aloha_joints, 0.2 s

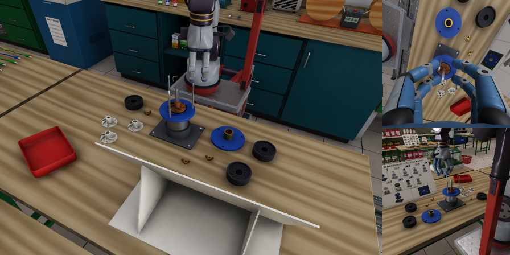R joints -19 -4 117 0 67 -4, 657 125 252, 0 1 -100, 92 40 0, 23, tips 18 -20 145, 18 18 145, -18 18 145, -18 -18 145. Torso joints 329. Base. Camera 1255 375 611, -68 -30 -66, -43 90 3
[-0.340, -0.074, 2.050, 0.005, 1.161, -0.076, 0.18, 0.018, -0.020, 0.145, 0.018, 0.018, 0.145, -0.018, 0.018, 0.145, -0.018, -0.018, 0.145, 0.329, 0.000, 0.000, 0.000]

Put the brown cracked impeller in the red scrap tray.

[-0.232, -0.083, 2.077, -0.002, 1.150, -0.260, 0.20, 0.018, -0.022, 0.146, 0.018, 0.022, 0.147, -0.018, 0.022, 0.147, -0.018, -0.022, 0.147, 0.329, 0.000, 0.000, 0.000]
